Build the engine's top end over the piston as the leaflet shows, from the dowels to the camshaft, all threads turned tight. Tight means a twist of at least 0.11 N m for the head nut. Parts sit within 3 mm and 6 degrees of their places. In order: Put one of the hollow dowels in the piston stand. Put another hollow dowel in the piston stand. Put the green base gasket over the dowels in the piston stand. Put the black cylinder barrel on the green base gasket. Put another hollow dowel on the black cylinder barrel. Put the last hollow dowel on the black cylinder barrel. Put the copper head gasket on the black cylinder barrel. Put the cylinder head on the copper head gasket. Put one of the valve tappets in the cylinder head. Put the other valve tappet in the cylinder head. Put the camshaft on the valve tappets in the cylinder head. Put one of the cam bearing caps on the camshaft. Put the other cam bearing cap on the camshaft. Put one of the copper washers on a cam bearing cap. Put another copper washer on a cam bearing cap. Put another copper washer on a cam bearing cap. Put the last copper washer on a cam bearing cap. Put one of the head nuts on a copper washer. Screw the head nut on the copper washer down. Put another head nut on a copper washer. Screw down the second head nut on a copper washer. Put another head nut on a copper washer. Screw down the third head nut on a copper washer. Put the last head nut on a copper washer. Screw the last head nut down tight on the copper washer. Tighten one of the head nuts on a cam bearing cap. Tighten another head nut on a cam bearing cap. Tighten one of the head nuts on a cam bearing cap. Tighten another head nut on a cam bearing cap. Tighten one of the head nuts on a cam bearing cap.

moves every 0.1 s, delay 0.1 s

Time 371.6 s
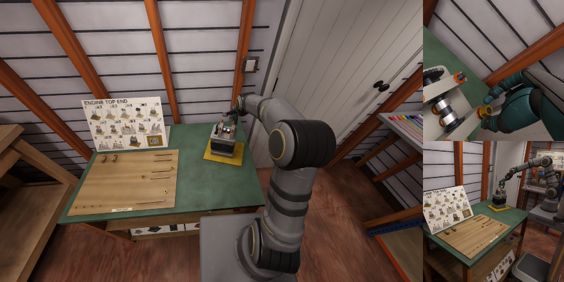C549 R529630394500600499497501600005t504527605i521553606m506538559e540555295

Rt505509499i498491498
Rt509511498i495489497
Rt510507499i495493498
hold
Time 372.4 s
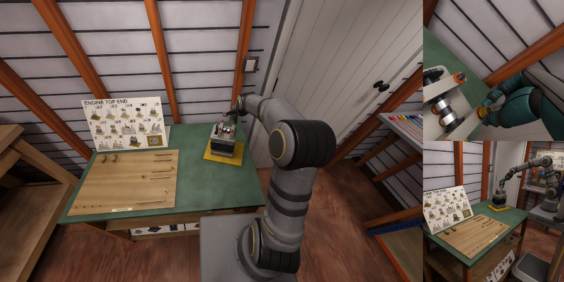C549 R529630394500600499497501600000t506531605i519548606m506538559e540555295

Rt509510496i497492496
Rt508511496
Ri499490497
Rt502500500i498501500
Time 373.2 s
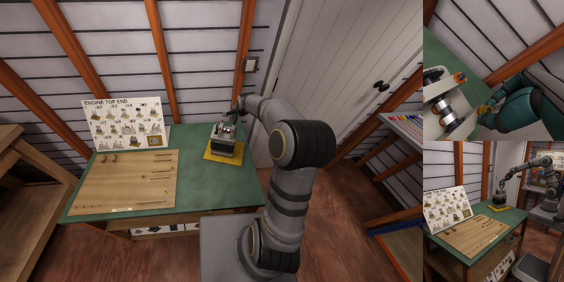C549 R529630394500600499497501600007t513526605i513554606m506538559e540555295

Rt490503500i509498500
Rt490505500i510496500
Rt495506499i506494499
Rt502508499i500492499
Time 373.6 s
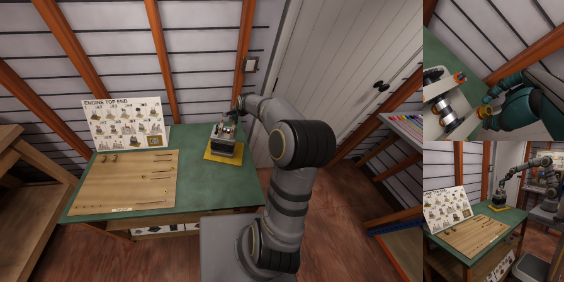C549 R529630394500600499498501600004t503528605i523552606m506538559e540555295

Rt507510498i495489497
Rt509511498i495489497
Rt509507499i496494498
hold
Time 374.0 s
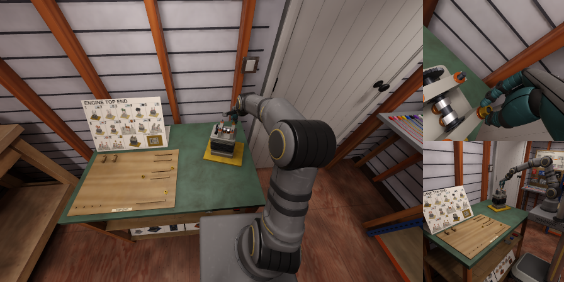C549 R529630394500600499497501600000t504533604i521545605m506538559e540555295

Rt510507498
Ri497494497
Rt510509497i497493497
Ri497492497
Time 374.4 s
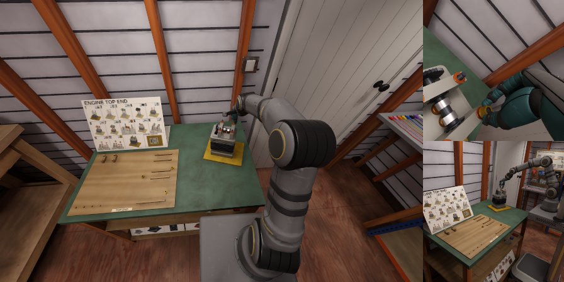C549 R529630394500600499497501600000t507531605i518548606m506538559e540555295

Rt508511496i497491496
hold
Ri500490497
Rt502498500i500502500
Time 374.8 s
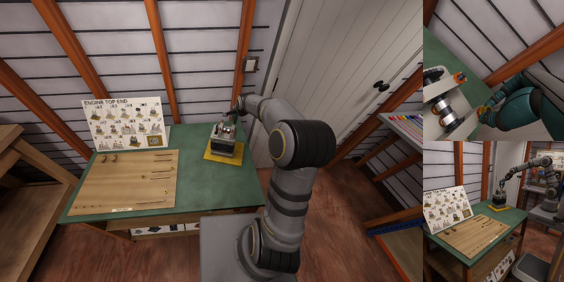C549 R529630394500600499497501600002t512530605i513550606m506538559e540555295

Rt501495500i499505500
Ri499504500
Rt496498500i503502500
Rt491501500i508499500
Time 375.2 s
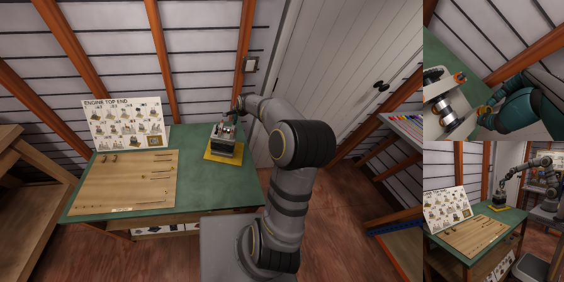C549 R529630394500600499497501600008t513526605i513554606m506538559e540555295

Rt489504500i510496500
Rt492506500i507495500
Rt499508499i502493499
Rt506510499i497491498
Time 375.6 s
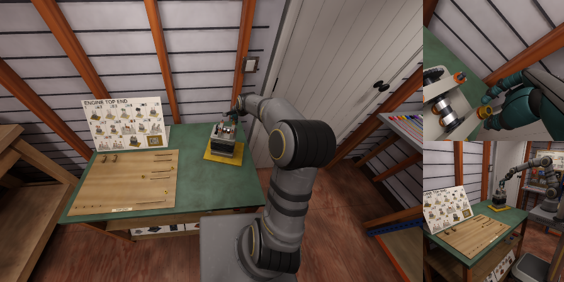C549 R529630394500600499498501600002t502529605i523550606m506538559e540555295

Rt509511498i495489497
Rt510507499i496493498
Ri497494498
hold
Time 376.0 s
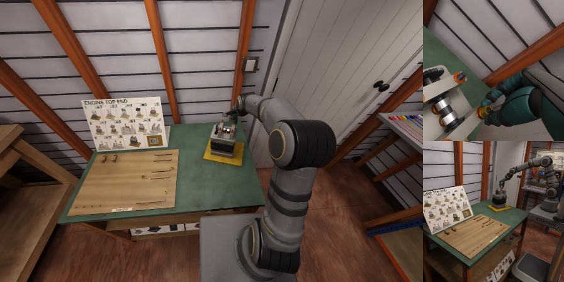C549 R529630394500600499497501600000t505532605i520547606m506538559e540555295

Rt509508498i497493497
Rt509509497
Rt509509496i497492496
Rt509510496
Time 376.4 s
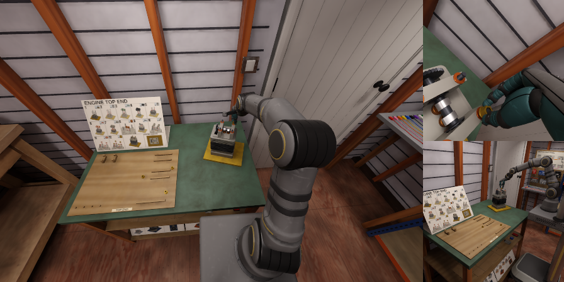C549 R529630394500600499497501600000t507531605i517549606m506538559e540555295

Rt508511496i498490496
Ri499490497
Rt503499500i498501500
Rt502496500i499504500
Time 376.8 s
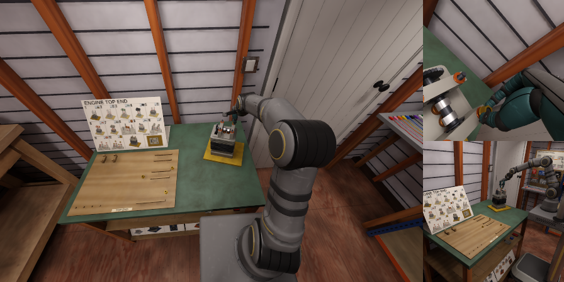C549 R529630394500600499497501600002t512530605i513550606m506538559e540555295

Rt501496500i499505500
Rt498497500i502503500
Rt493500500i506500500
Rt490503500i510497500
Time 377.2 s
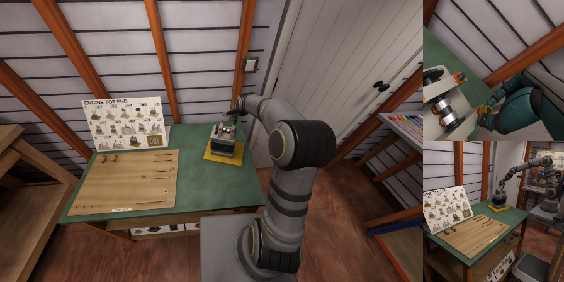C549 R529630394500600499497501600008t512526605i514555606m506538559e540555295

Rt490505500i509495500
Rt496507499i505494499
Rt503509499i499492498
Rt508511498i495489497
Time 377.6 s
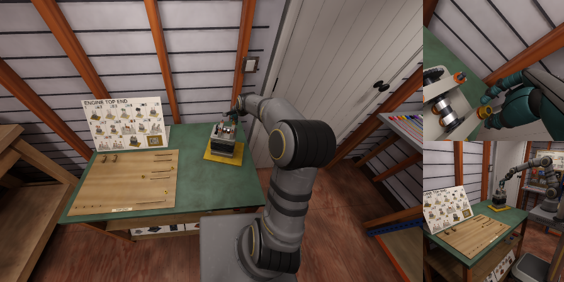C549 R529630394500600499497501600000t502531605i523549605m506538559e540555295

Rt510507499i495492498
hold
Rt509506499i497494498
Rt509508498
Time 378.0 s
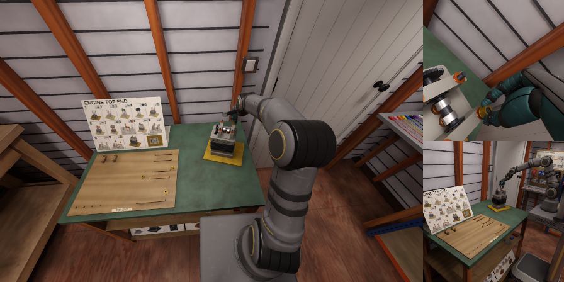C549 R529630394500600499497501600000t505532605i520547606m506538559e540555295

Ri497493497
Rt509509497i497492497
Rt509510496i497492496
hold
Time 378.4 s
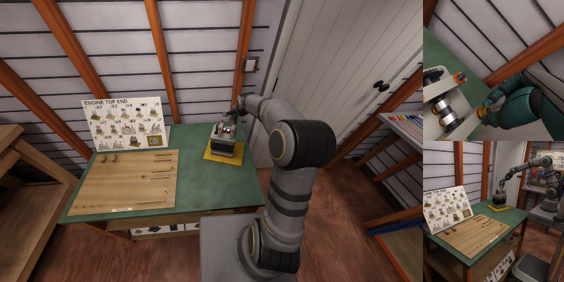C549 R529630394500600499497501600000t508530605i517549606m506538559e540555295

Rt508511496i499490496
Rt504500500i498501500
Rt503498500i498503500
Rt502496500i498505500
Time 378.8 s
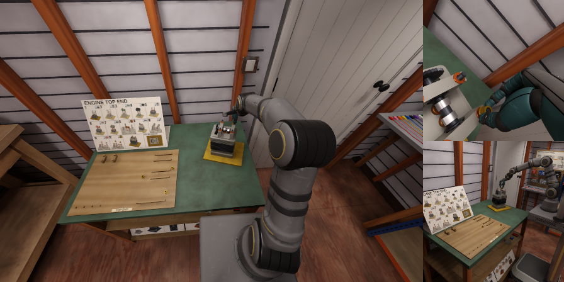C549 R529630394500600499497501600003t512529605i514551606m506538559e540555295

Rt500497500i500503500
Rt495498500i504502500
Rt491502500i509498500
Rt489505500i510496500
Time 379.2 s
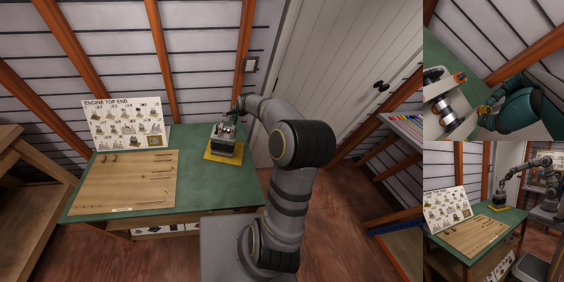C549 R529630394500600499497501600008t510526605i515554606m506538559e540555295

Rt493506500i506494500
Rt500508499i500493499
Rt507510498i496490497
Rt509511498i495489497
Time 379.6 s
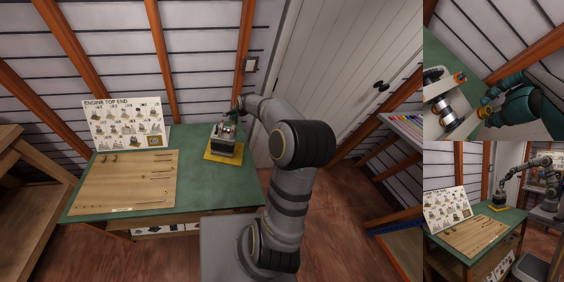C549 R529630394500600499498501600000t503532605i522548605m506538559e540555295

Rt510506499i497494498
Ri497494498
Rt510507498
Ri497493497
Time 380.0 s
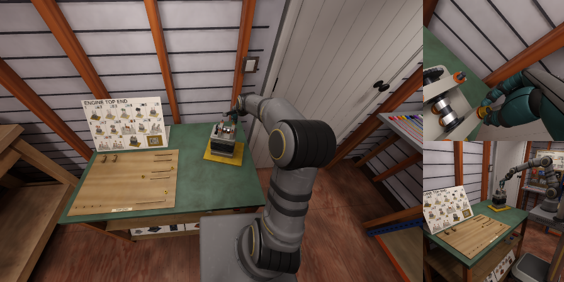C549 R529630394500600499497501600000t506532605i519547606m506538559e540555295

Rt509509497i497492497
Ri497492497
Rt509510496i497491496
Rt508511496
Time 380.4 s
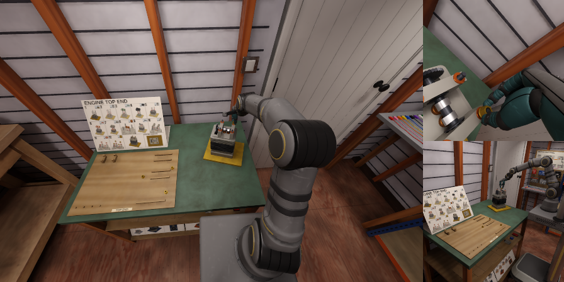C549 R529630394500600499497501600001t508530605i516549606m506538559e540555295

hold
Rt502499500i499502500
R500500500t502496500i500505500
Rt501496500
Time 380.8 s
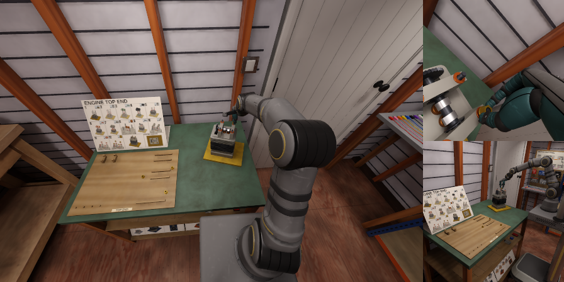C549 R529630394500600499497501600003t512529605i513552606m506538559e540555295

Rt498497500i503503500
Rt492500500i507500500
Rt489504500i509496500
Rt490505500i508495500
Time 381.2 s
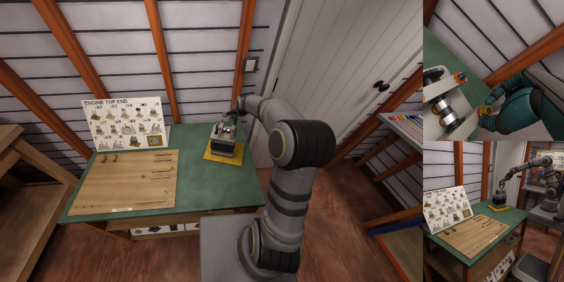C549 R529630394500600499497501600008t508526605i518554606m506538559e540555295

Rt497507499i503493499
Rt505509499i498491498
Rt509511498i495489497
Rt510507499i495493498
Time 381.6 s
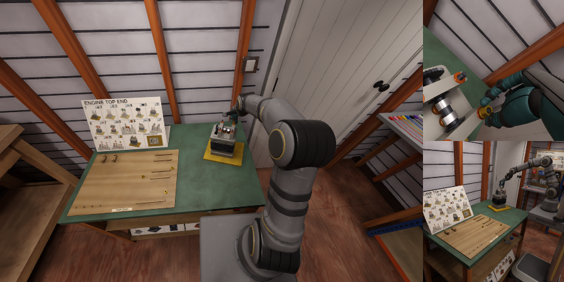C549 R529630394500600499498501600000t503533605i522546605m506538559e540555295

hold
Rt509507499
Rt509508498
Rt509509497i497493497
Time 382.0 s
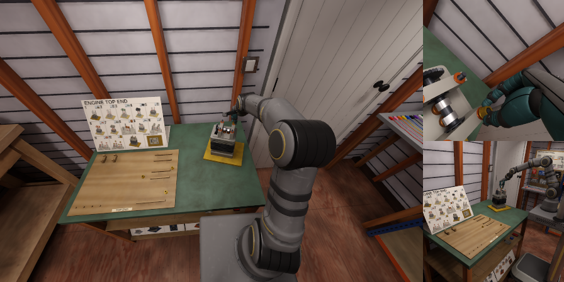C549 R529630394500600499497501600000t506531605i519547606m506538559e540555295

hold
Rt509510496
Rt508511496i498491497
Ri499490497
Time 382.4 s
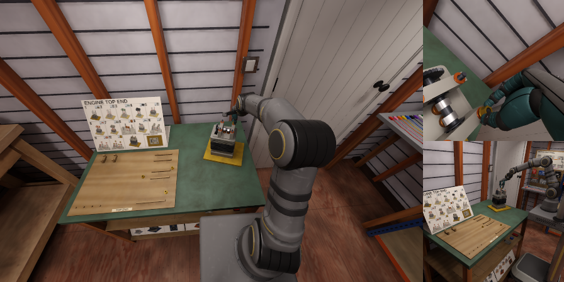C549 R529630394500600499497501600001t510530605i515549606m506538559e540555295

Rt503500500i498501500
Rt502497500i500503500
Rt502496500i500505500
Rt499497499i501503499
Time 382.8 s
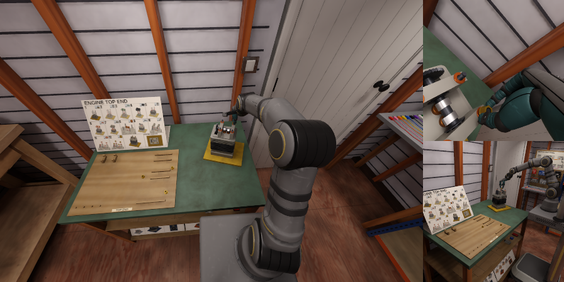C549 R529630394500600499497501600005t513528605i513552606m506538559e540555295

Rt494499500i505501500
Rt490502500i509498500
Rt490505500i510496500
Rt494506500i505494500
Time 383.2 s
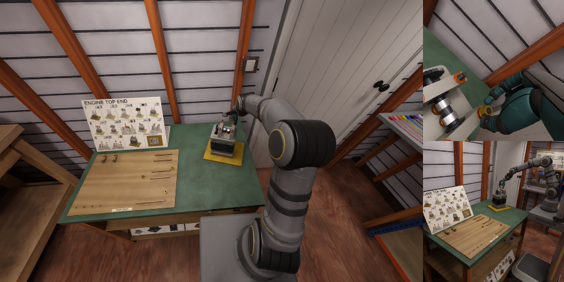C549 R529630394500600499497501600006t506527605i520553606m506538559e540555295

Rt501508499i499492498
Rt507511498i495489497
Rt509511498i495490497
Rt510506499i497494498
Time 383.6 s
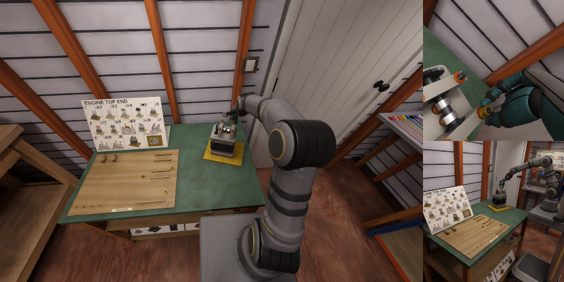C549 R529630394500600499498501600000t503533604i521546605m506538559e540555295

Rt510506499
Ri498494497
Rt509508497i497493497
Rt509509497i496493497
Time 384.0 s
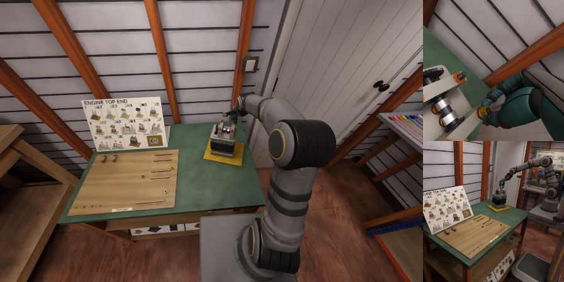C549 R529630394500600499497501600000t506531605i519547605m506538559e540555295

hold
Rt509511497i498491497
Rt508511496
Rt507512496
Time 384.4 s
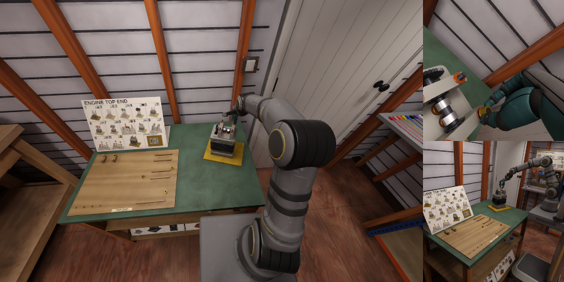C549 R529630394500600499497501600002t510530605i514550606m506538559e540555295

Rt503498500i499502500
Rt502495500i499505500
Rt500496500
R501500500t496498500i503503500
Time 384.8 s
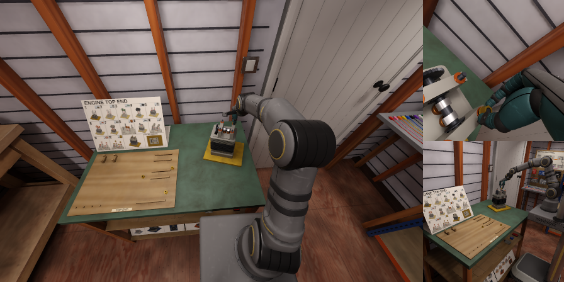C549 R529630394500600499497501600006t513527605i513553606m506538559e540555295

Rt491501500i507499500
Rt489504500i510496500
Rt492506499i507494499
Rt499508499i502493499
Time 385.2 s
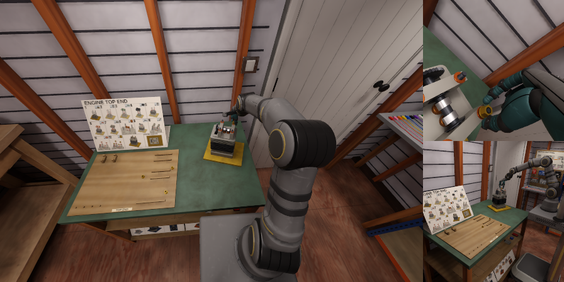C549 R529630394500600499497501600005t503527605i522552606m506538559e540555295

Rt506510499i497491498
Rt509511498i495489497
Rt510507499i496493498
Ri497494498
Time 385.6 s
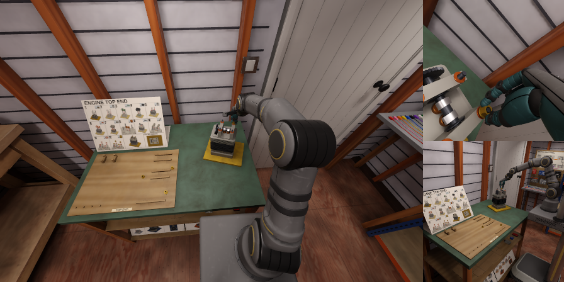C549 R529630394500600499497501600000t504534604i521546605m506538559e540555295

Ri497494498
Rt509508498i497493497
Rt509509497i497493497
Ri497492496
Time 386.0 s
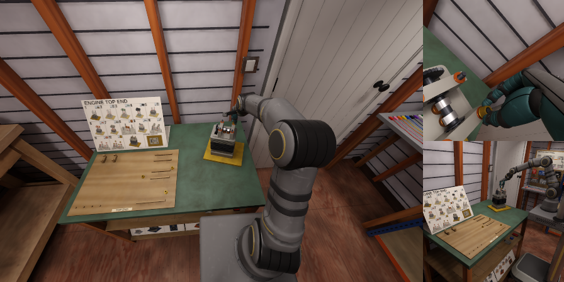C549 R529630394500600499497501600000t507531605i518548606m506538559e540555295

Rt508510496
Rt508511496i498490496
Ri499490497
Rt503499500i498501500
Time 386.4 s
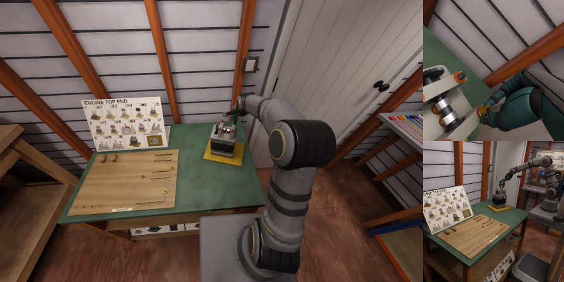C549 R529630394500600499497501600001t511530605i514550605m506538559e540555295

Rt502496500i499504500
Rt501496500i499504500
Rt498497500i502503500
Rt493500500i506501500
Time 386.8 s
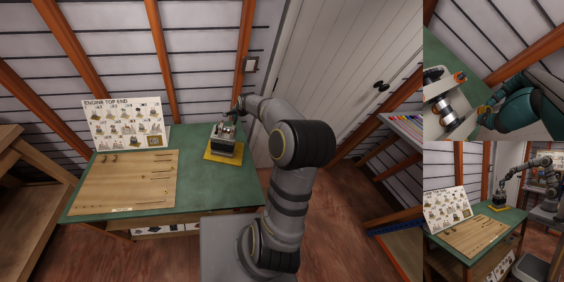C549 R529630394500600499497501600007t513526605i513554606m506538559e540555295

Rt490503500i510497500
Rt490505500i509495500
Rt496506499i505494499
Rt503509499i498492498
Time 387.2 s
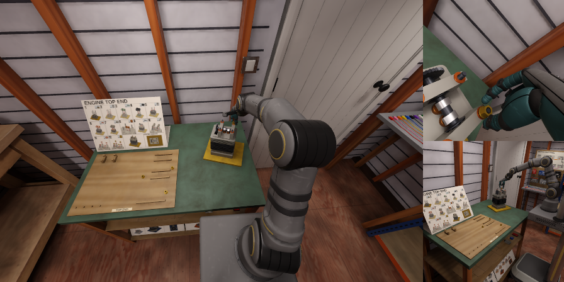C549 R529630394500600499497501600003t502528605i523551606m506538559e540555295

Rt508511498i495489497
Rt510507499i495492498
hold
Ri497494498
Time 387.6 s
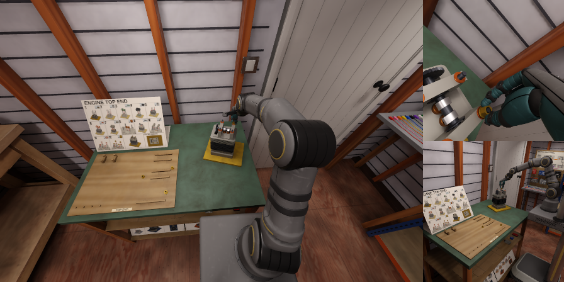C549 R529630394500600499497501600000t505532605i520547605m506538559e540555295

Rt509508498
Ri497493497
Rt509509497
Rt508510496i497491496
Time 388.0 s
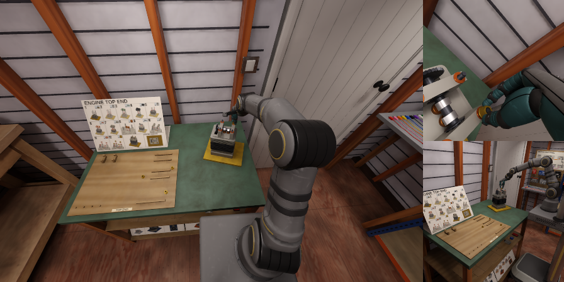C549 R529630394500600499497501600000t507531605i517549606m506538559e540555295

Rt508511496
hold
Rt503500500i499501500
Rt502498500i499503500
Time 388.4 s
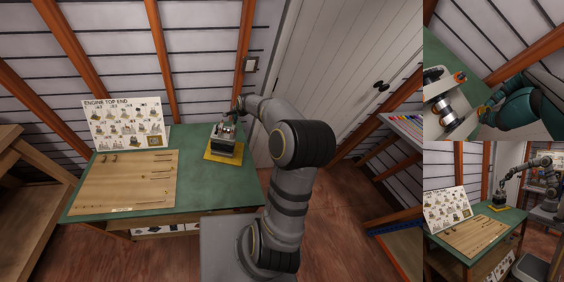C549 R529630394500600499497501600002t512530605i514550606m506538559e540555295

R500500500t502496500i499505500
Rt500497500i500503500
Rt495498500i504501500
Rt491501500i509498500
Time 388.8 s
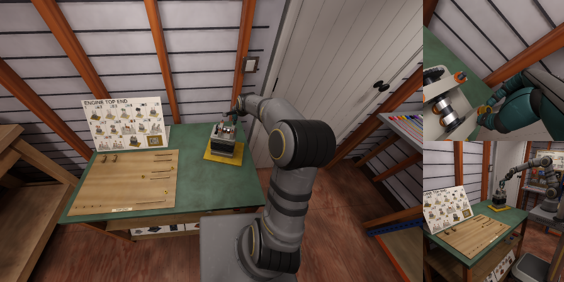C549 R529630394500600499498501600008t513526605i513555606m506538559e540555295

Rt489504500i510496500
Rt493506499i506495499
Rt500508499i500493499
Rt507511499i496490498
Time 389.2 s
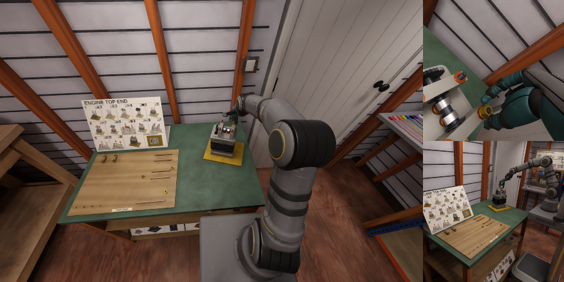C549 R529630394500600499498501600002t502530605i523550605m506538559e540555295

Rt509511498i495489497
Rt510507499i497494498
Ri497494498
Rt510507498
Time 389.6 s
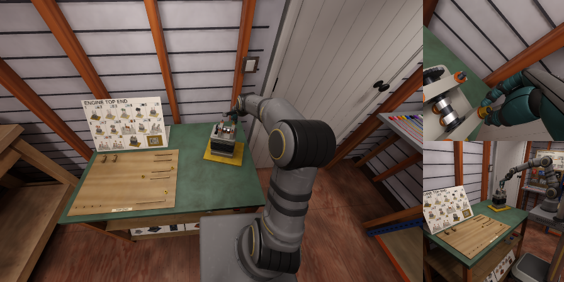C549 R529630394500600499497501600000t505533605i520547605m506538559e540555295

Ri497493497
Rt509509497i497492497
Ri497492496
Rt508510496i497491496
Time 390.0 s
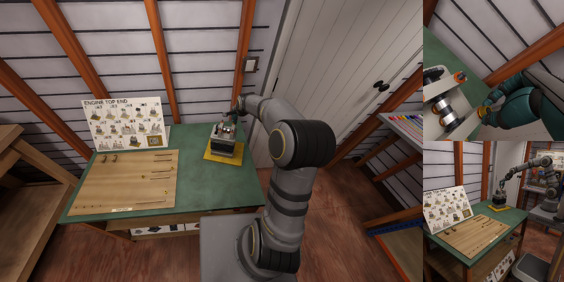C549 R529630394500600499497501600000t508530605i517549606m506538559e540555295

Rt508511496
Ri500490497
Rt503499500i499502500
Rt502496500i499505500
